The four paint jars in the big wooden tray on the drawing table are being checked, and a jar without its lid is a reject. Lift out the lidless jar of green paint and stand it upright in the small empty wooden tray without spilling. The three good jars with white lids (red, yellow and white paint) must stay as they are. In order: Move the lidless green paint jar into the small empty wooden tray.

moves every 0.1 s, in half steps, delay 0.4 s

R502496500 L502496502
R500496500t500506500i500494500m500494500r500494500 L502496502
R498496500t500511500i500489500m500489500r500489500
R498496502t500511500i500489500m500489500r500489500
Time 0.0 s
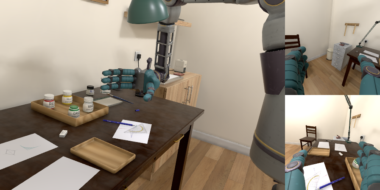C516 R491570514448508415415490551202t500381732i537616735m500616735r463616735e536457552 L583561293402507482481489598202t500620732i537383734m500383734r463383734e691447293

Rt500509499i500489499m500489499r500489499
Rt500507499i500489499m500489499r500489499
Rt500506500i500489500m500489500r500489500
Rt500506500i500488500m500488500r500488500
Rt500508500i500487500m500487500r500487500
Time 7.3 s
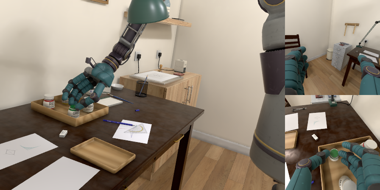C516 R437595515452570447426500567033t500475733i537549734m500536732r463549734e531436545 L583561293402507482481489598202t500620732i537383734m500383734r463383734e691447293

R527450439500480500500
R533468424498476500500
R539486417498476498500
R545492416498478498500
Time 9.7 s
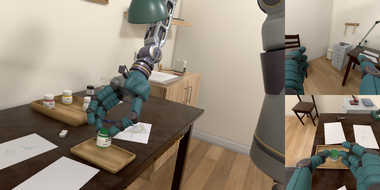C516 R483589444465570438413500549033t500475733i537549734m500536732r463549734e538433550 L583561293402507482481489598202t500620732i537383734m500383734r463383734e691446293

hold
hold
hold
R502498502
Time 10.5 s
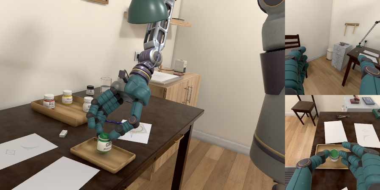C516 R484592444466570438413500549033t500475733i537549734m500536732r463549734e535433548 L583560293402507482481489598202t500620732i537383734m500383734r463383734e691446293

R502506502
R502506502
R502504502
R502504502
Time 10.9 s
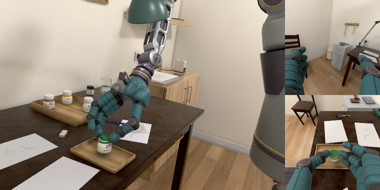C516 R484594444466570438413500549033t500475733i537549734m500536732r463549734e534435548 L583560293402507482481489598202t500620732i537383734m500383734r463383734e691446293

R502494502
hold
R502496500
hold
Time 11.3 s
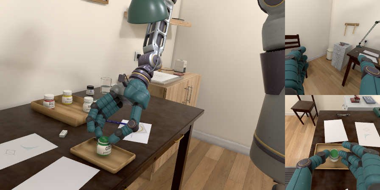C516 R483595444465570438413500549033t500475733i537549734m500536732r463549734e534436548 L583560293402507482481489598202t500620732i537383734m500383734r463383734e691446293

hold
hold
R504496501t500490499m500508500
Rt500493497
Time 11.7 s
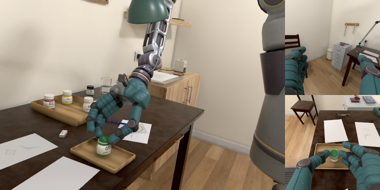C516 R483595444466570438413500549033t500475733i537549734m500536732r463549734e533436547 L583561293402507482481489598202t500620732i537383734m500383734r463383734e691446293

Rt500493497m500507499
Rt500490498m500508499
Rt500485501m500509501
Rt500484501m500506502
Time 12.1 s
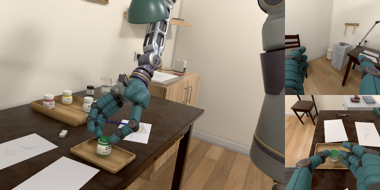C516 R484595444466570438413500549042t500471732i537549734m500540732r463549734e533436547 L583561293402507482481489598202t500620732i537383734m500383734r463383734e691446293

Rt500484501m500502502
Rt500490501m500499502
hold
Rt500498500
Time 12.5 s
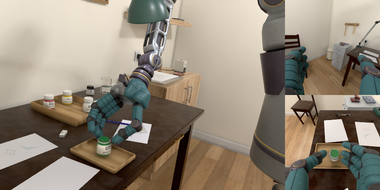C516 R484595444466570438413500549064t500458731i537549734m500550733r463549734e533436547 L583560293402507482481489598202t500620732i537383734m500383734r463383734e691446293

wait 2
R502492502t500495500i500505500m500505500r500505500
R502482502t500489500i500511500m500511500r500511500
R505462505t500484500i500516500m500516500r500516500e495456483
R508442511t500485500i500515500m500515500r500515500e488424461
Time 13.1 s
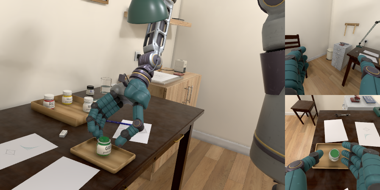C516 R484595444466570438413500549073t500448732i537549734m500549734r463549734e533436547 L583560293402507482481489598202t500620732i537383734m500383734r463383734e691446293

R513426520e497404458
R521422529i500504500r500504500e505398455
R527426542e514404459
R530436546e516418463
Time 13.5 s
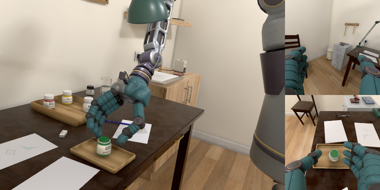C516 R484592444465570438413500549090t500440732i537558735m500558735r463558735e533431546 L583560293402507482481489598202t500620732i537383734m500383734r463383734e691447293

R527452542e514442472
R521468533e506462477
R514482522e497480480
R508492511e491492483
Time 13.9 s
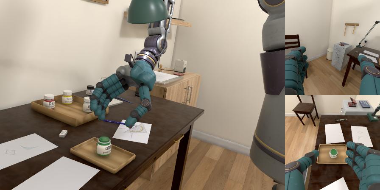C516 R488575452465571439413499549109t500430732i537567735m500568734r463567735e536404535 L583560293402507482481489598202t500620732i537383734m500383734r463383734e691447293

hold
R502496502
hold
hold
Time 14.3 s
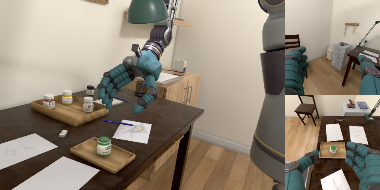C516 R492569459465570438413500549109t500430732i537567735m500568734r463567735e536398530 L583560293402507482481489598202t500620732i537383734m500383734r463383734e691447293

hold
hold
hold
hold
